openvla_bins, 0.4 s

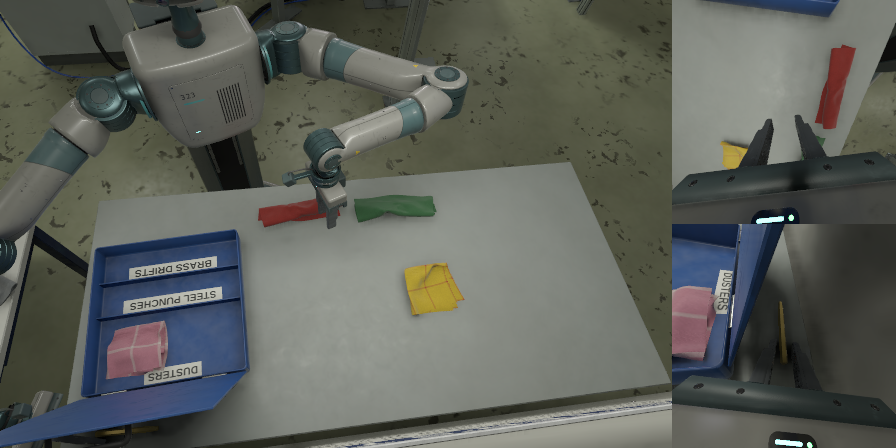R -570 508 1004, 71 43 56, -7 84 -54, 28. L -23 -20 1078, 0 52 85, -45 -76 46, 40. Base. Camera 2045, 4 -45 -89

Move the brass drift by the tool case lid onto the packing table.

128 129 130 128 128 128 56 128 128 128 128 128 128 81 128 128 128
